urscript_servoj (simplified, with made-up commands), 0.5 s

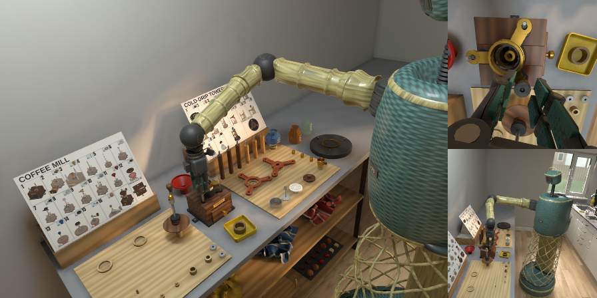R joints 98 46 72 101 -87 -77 -154, 763 -219 172, 1 -1 -100, -46 89 -1, 31. Torso joints 717. Base. Camera 585 813 968, 6 -85 -52, -99 0 -11
servoj([1.7076, 0.8047, 1.2651, 1.7601, -1.5246, -1.3515, -2.6801])
rq_move(184)
set_torso([0.717])
set_base([0.000, 0.000, 0.0000])

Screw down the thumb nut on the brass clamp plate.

servoj([1.7081, 0.8049, 1.2652, 1.7590, -1.5232, -1.3519, -2.6821])
rq_move(209)
